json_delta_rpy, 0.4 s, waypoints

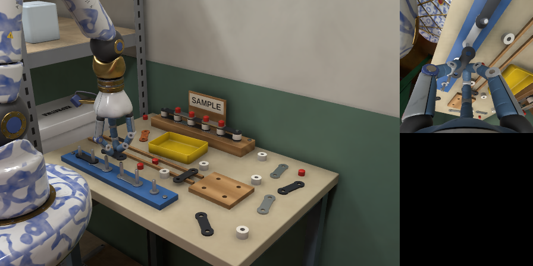R 350 38 82, 1 0 -100, 100 -1 1, 7, tips 0 -20 146, 5 4 145, -6 4 145. Base. Camera -257 -718 536, 71 58 -40, 63 -77 0

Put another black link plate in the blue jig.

{"arm": {"position": {"x": -0.7, "y": 0.6, "z": -3.5}, "rotation": {"roll": 0.1, "pitch": 0.2, "yaw": -0.1}, "grip": 0.03, "thumb": {"thumb_x": 0.0, "thumb_y": 17.5, "thumb_z": -8.5}, "index": {"index_x": -17.5, "index_y": -11.5, "index_z": -13.5}, "middle": {"middle_x": 17.2, "middle_y": -11.0, "middle_z": -12.9}}}
